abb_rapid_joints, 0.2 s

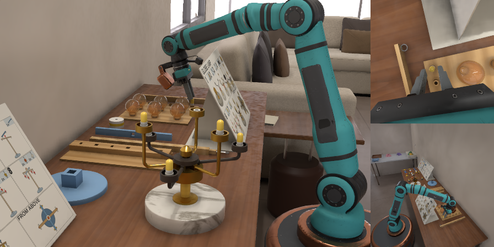R joints 11 15 95 -8 87 -24, 714 -154 59, -31 -8 -95, -25 97 0, 29. Base. Camera -48 1437 537, 42 -85 -32, -89 -45 2
MoveAbsJ [10.6,15.4,94.7,-7.9,86.7,-23.8], vmax, fine, tool0;
g_MoveTo 28.7;
Set_base [0.0,0.0,0.0];

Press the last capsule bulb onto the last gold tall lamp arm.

MoveAbsJ [10.8,15.5,96.5,-7.9,85.0,-23.7], vmax, fine, tool0;
Set_base [-0.1,0.0,0.0];
